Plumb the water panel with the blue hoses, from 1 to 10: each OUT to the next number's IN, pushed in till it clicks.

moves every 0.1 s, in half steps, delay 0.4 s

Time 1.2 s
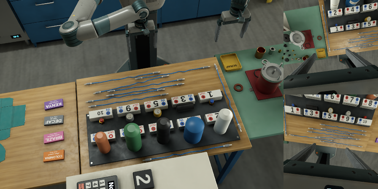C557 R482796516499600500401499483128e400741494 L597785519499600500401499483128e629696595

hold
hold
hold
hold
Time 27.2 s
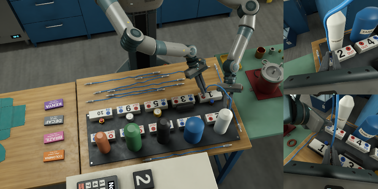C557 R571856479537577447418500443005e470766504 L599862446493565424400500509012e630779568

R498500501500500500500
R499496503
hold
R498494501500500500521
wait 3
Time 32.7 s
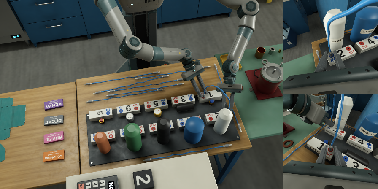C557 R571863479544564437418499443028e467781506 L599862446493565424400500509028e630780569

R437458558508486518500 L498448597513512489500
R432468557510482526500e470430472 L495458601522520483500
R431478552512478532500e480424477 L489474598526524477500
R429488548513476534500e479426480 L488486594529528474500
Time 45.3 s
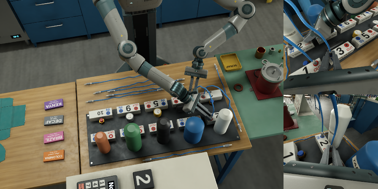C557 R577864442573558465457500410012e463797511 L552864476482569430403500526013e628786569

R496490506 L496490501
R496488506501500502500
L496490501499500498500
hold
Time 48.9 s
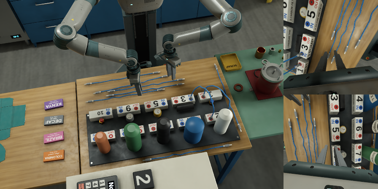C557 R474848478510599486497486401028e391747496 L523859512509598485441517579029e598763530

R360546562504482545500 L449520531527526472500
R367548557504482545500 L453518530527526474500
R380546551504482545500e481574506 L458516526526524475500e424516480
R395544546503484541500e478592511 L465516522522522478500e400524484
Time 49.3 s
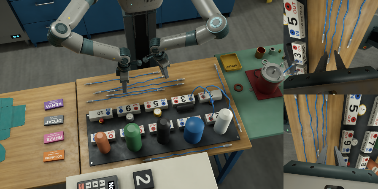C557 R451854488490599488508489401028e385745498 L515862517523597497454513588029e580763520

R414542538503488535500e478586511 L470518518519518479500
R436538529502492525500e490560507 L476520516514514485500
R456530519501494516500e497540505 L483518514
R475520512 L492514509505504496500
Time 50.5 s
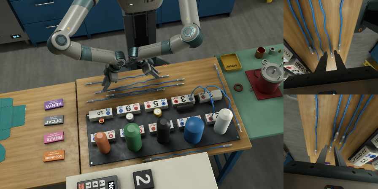C557 R419869502455588488526500403028e379763501 L503869524546588511476500597029e548771514

R504498501 L505498503
R506498500
R506498500
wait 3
R477514495496500514495e512524498 L528514510503500489494
R455530485493500525500e515550501 L552530517507500477500
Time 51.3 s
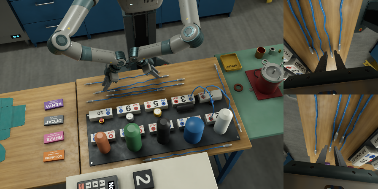C557 R419869501455588488526500403028e379764501 L503869524546588511476500597029e548771514

R439540482490500535500e521564501 L568540522509500468500
R440538484490500533500e525556500 L566540521509500468500
R457530491493500523500 L549530514505500477500
R476520497496500514500 L528522510
hold
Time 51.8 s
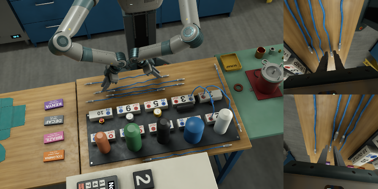C557 R416871500450586487526500403023e380766501 L507871525550586512476500597023e547773514

L505506503499500498500
hold
R501500502500500500477 L501500502500500500478
hold
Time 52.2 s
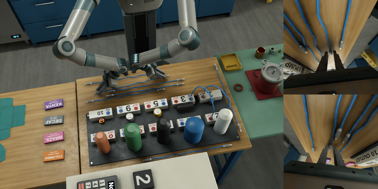C557 R409877498438577484525500403023e383774501 L515877527561577515476500597023e545778515

hold
hold
hold
hold
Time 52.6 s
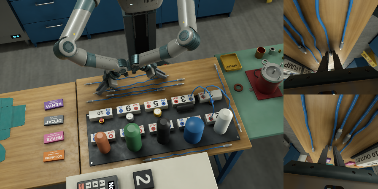C557 R408877498438576483526500403013e384774501 L515877527562577515476500597013e544779515

R511484496500502494500 L506484500495498504500
R524470488498506488500 L510470497490494509500
R541456476497512478500 L515458493484490516500
R555452470497516470500 L518456492478484524500
R568454463496520461500 L520456491474482529500
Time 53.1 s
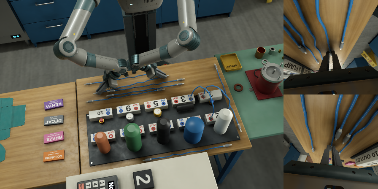C557 R408877498438576483526500403011e384774501 L515877527562577515476500597012e544779515

R578456460495520458500 L521456487471480533500
R584458454494522456500 L522458484469478533500
R590458452494522454500 L524458482469478533500
R597460448494522454500e487480504 L525458479469478533500
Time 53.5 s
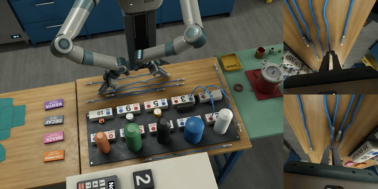C557 R414871494446583486519496402011e381770501 L517872526554583511470506595012e552773514

R604460445494522456500 L526458477467478534500
R610462444494520456500 L527458474467478534500
R614462444493520458500 L527458472467478534500
R618464443493520458500 L526458471469478533500
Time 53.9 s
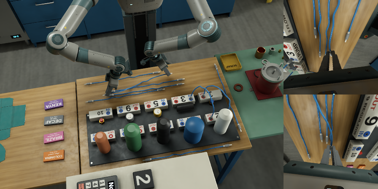C557 R427865487466593489505490401011e375765503 L521865523537593502458515589012e569766517

R620466442491520459500 L525460467469478533500e604484561
R622468442491520459500 L526460462469476533500
R624470441491520459500e536512486 L525462460469476533500
R626472442491518459500 L524464457469476533500
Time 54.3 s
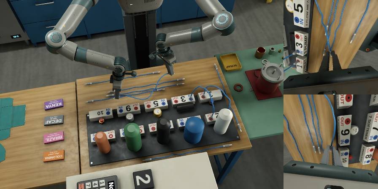C557 R444860477487598488491487401011e375763503 L525859518520597488444521580012e588761523

R629474444491518459500 L521466455469476533500
R629478444492518461500 L518468452467476534500
R629480444490518461500 L518472450467476534500
R630482446489516459500 L515474449466476532500
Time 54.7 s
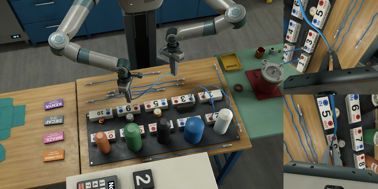C557 R464855467508598484477486404011e379765501 L529853512504596473430522568012e604759533

R628486446489516459500e556546492 L513478448468476531500
R628488448489516459500e559548494 L509482444468476531500
R627490451489518459500e562554497 L507486443468476531500
R624496454488518458500e561562501 L504492442468476531500
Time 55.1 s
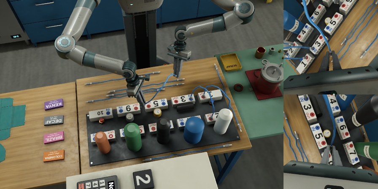C557 R484852458526594478465488407011e387769499 L532848504491590457418518554012e616763544

R620498455488516458500 L502496442468476531500
R610502458487514460500 L499506437471478528500
R601506461488514464500 L494514430476482523500e491560511
R590508467490512470500 L490528430482488516500e479548492
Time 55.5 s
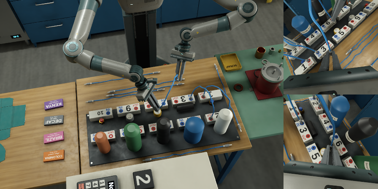C557 R505850449543585470454492412011e395776498 L533846495484579441409511540012e623770554

R581512470492510475500 L487536433
R569514474494506483500 L486538444
R556516478496504489500 L487536454
R541514483 L489528466
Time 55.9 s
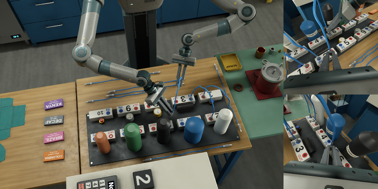C557 R523851441557572461446497416011e405786499 L533847484480567428404502528012e624780559

R530514488 L490522476
L493512485
R508504498
hold
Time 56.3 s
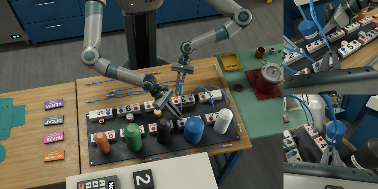C557 R534853437562565457443500418012e414793500 L531853475480564426403500526012e620785556

hold
hold
hold
hold
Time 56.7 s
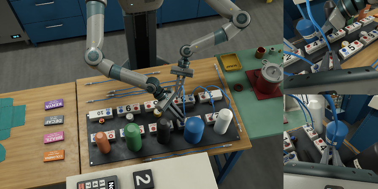C557 R537855435563565457443500418012e418795500 L530856472480564426403500526012e618787554

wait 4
R495498504 L494498502
hold
hold
hold
R497496503
hold
hold
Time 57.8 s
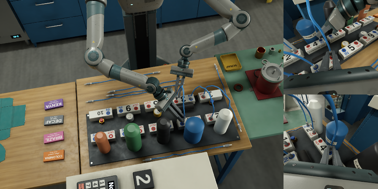C557 R537855435563565457443500418012e418795500 L530856472480564426403500526012e618787554

R496506501 L498506501
R494514502497500499500 L498514501501500497500
R495520504 L499520503
R497520503 L499520503
R497520503 L499520503
R499522503501502502500e513502502 L499520503502500499500
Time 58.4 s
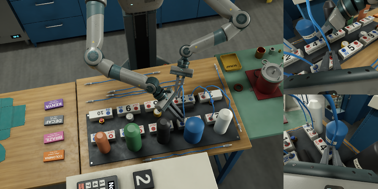C557 R536855435563565456443500418012e418795501 L530856472480564426403500526012e618787554

R499516503e513498500 L499516503
Re510496499
hold
hold
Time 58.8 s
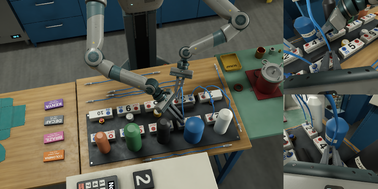C557 R536859435563564456443500418012e418797502 L530859472480565426403500526012e617789554

R497514503 L501512502
R497522503 L501520502504500499500
R496532501503500503500 L501530504506500498500e491504492
R494542502506500506500 L504536505508498498500e491504490
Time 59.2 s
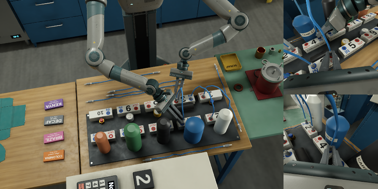C557 R536860435562564455442500419012e419797502 L530861472480564426403500526012e617790554

R494546502 L504538505508498499500e491504490
R492554502507500508500 L504548507510498499500
R492562502507500510500 L506552506512500498500
R490566503 L506550506514500498500
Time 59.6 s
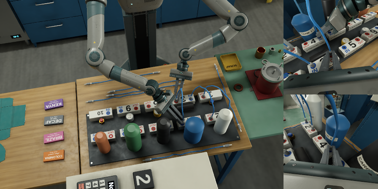C557 R536862435563564455442500418012e419798502 L530862472480565426403500526012e616791554

L506550506
R492554502 L506548506
R494538502507502508500 L504534505510500497500
R497518503504502507500 L503516503508500498500
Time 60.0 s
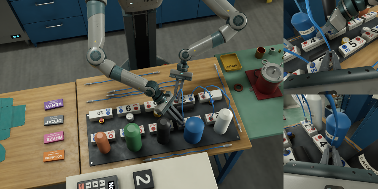C557 R536863435563564456443500418012e421798502 L530864472480564426403500526012e616792554

R499504503503502503500 L501504502504500499500
R499492503501500502500 L501496502502500499500
R499490503 L501494502
hold
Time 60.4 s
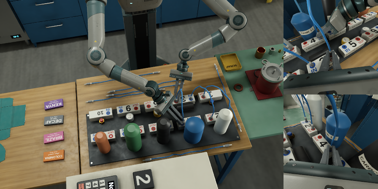C557 R536863435563563455443500418012e421799502 L530864472480564425403500526012e616792554

L499492503
hold
hold
R499490503497500499516 L499492503499500498516
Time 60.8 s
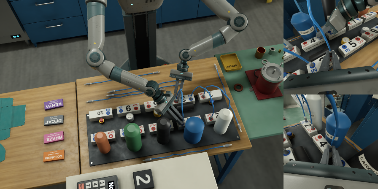C557 R536863435563564456442500418012e419799502 L530864472480564426403500526012e616792555

hold
L499498504
hold
R497500503 L499500503
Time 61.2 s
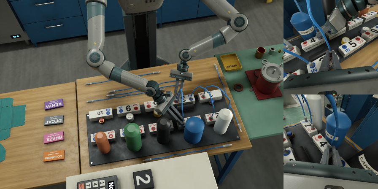C557 R536863435562565456443500418012e419799502 L530864472480565426403500526014e616792555

R485488511 L503486516
R468472523 L505472536e518480511
R443458539502498506500 L510460556504506494500
R422452552504494511500 L508458571512512486500
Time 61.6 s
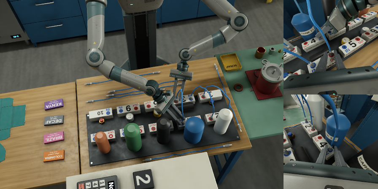C557 R536862435563564455443499418028e419799502 L530863472480565426403500526028e616791555

R411458558505490522500 L508466569520520479500
R408470559506484532500e436424478 L503476562525524473500
R406484560508482537500e448416477 L503486556528526470500
R404490560509480541500 L500492552528528470500
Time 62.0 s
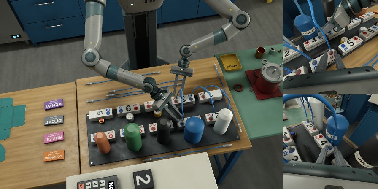C557 R531858439562565456443499418028e414798502 L531859478480565427404501527028e619789556

R401498565510480543500 L499496551528528470500
R400500568512480542500 L498500551530528469500
R399504570512480542500 L495504550529528467500e465432444
R397508571511480541500 L495506550529528467500e456436441
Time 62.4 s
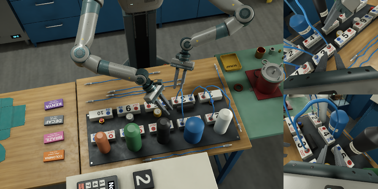C557 R517853448554575462450493414028e402788500 L532855487482577438409511540028e621778554

R397512571509480541500 L494508548529528467500
R396514574509480541500 L496510545530528469500
R397516573509480541500 L495512544530528469500
R397516573509480541500 L493514542530528469500
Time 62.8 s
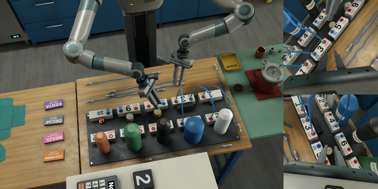C557 R502853458539587471461487409028e395778498 L532856495487588453419518556028e618767547

R400518574510480543500e492468496 L493516542528528470500
R400520574510480543500e499474496 L492516540528528468500
R401520572509480541500e501474496 L491516538528526468500
R403520571509480541500e505482496 L491516537529526467500
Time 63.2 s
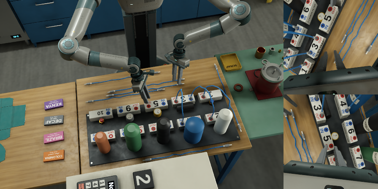C557 R486856470522595479475485405028e390771498 L531857502497595469432521571028e610759538

R407520570510480543500 L492518534530526469500
R411522569510480543500 L493516532528528470500
R416522565510480543500 L493518530528528470500
R421520561510480543500 L495518529528528470500
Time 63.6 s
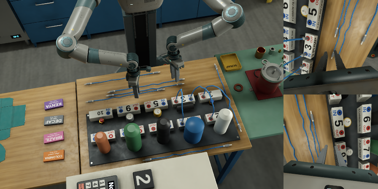C557 R470859481502599485489485402028e388767498 L530860508510598483448520583028e599755530

R427518555510480543500 L493516525528526470500
R434518551509480541500 L494514521526526471500e409512466
R445518543508482537500 L495514518523522474500e417514472
R455518536506486532500 L497516516520520479500e430516478
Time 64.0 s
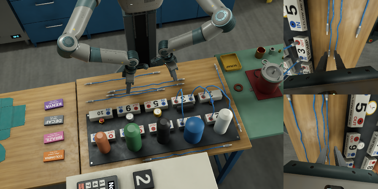C557 R456863492481598489503489401028e390765497 L529863513526597496464514592028e586754522

R465518528503490522500 L497518516514514485500
R474518523503492516500 L499518511509510489500
R484512516 L498512507
hold
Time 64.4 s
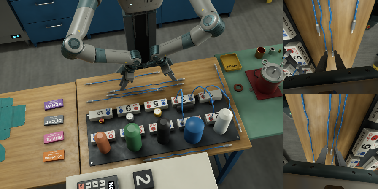C557 R446866499462592491515496401028e396766496 L528866516540591505478505598028e572755517

hold
R501500502
L501500502500500500500
hold
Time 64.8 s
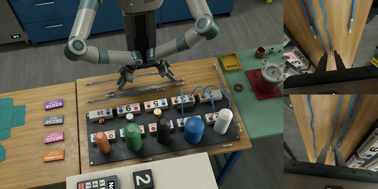C557 R442869503454588491519499402028e399769495 L528869517546588507484501599028e564758515

hold
hold
hold
hold
R503498501 L505500503
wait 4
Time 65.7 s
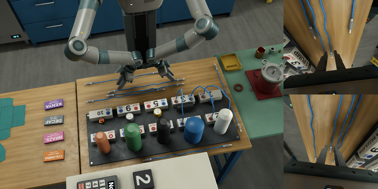C557 R442869503454588491519500402028e399769495 L528869517547588507484500599028e564759515

R476510497498498513495
R451522493495498525500
R435530487492496534500e533522498
R436528485492496534500 L505500503501500497495
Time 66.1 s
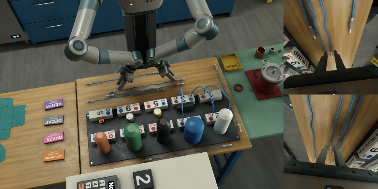C557 R442869503454588491519500402028e400769495 L528869517547588507484500599028e564759515

R455522489 L525514507503500489500e506536504
R476516497496498514500 L550530511505498475500e497558505
R490510501 L564538515507498468500e489570506
R497506503 L566538515506498467500e478560503
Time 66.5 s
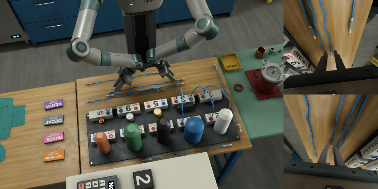C557 R435873501444582488521500402023e402772495 L528869517547588507484500599028e564759515

R499508503 L548530512e487548504
R499512503 L526522508502500487500e496538506
Le502528506
R501506504
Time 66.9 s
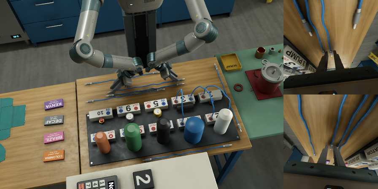C557 R431876500437577486522500402023e405774495 L535874519557582510483500599023e564765515

hold
R501502502500500500477 L503502501500500500477
hold
hold
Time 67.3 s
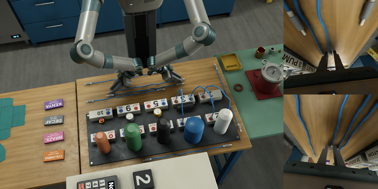C557 R430877500437576486522500402023e406776495 L540877520563577511483500599023e563772516

hold
hold
hold
R506488500498502494500 L502482499497494503500
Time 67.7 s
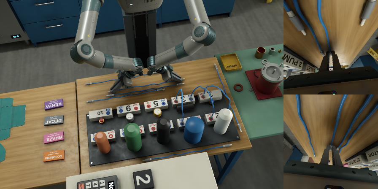C557 R430877501437576486522500402012e406776495 L540877519564576511483500599012e563772516

R512478498498504492500 L501466497493492504500
R510476499498504492500 L501464496491492505500
R507482502
hold
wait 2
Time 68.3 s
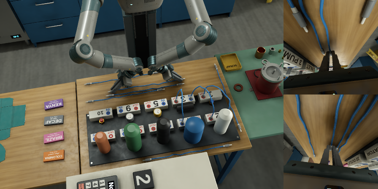C557 R431876500439578486521499402012e405775495 L540875519562578511481502598011e564771516

hold
R511488501495506491500 L501480496489490506500
R520480498492512482500 L501462491478482511500
R527474498490516474500 L500450487469474516500
R531474498488518470500 L498446486466470519500e559452515
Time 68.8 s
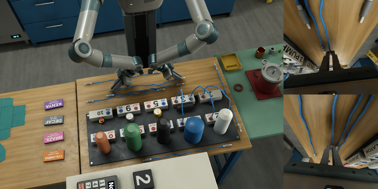C557 R432874500440578486520498402012e404773495 L540873519561578510479503598011e566769516

R531474498488520468500 L500446485466468519500e562450518
R532474496488520468500 L498444482464468520500e559450519
R536474495488520468500 L498442480464468520500
R538474494488520468500 L497442478464468520500
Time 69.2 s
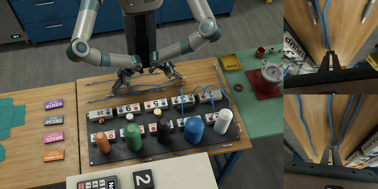C557 R434872500445582486515493401012e401772495 L540869517557582508472511595011e571765517

R540472493488518468500 L496438476464468520500
R542472493488518468500 L498438475464466520500
R546472494488518468500 L497436472464466518500
R548474493488520468500 L497438470464468518500
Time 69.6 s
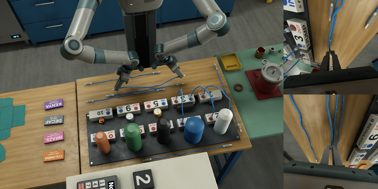C557 R439869499458590486502485401012e393769497 L540860514547588500454524585011e581757520

R550474492488520468500e475496508 L496438468464468518500
R551474490488520468500 L497438465464468518500
R553472489488518468500 L497438465464468520500
R555472489487518466500 L498440461464468520500
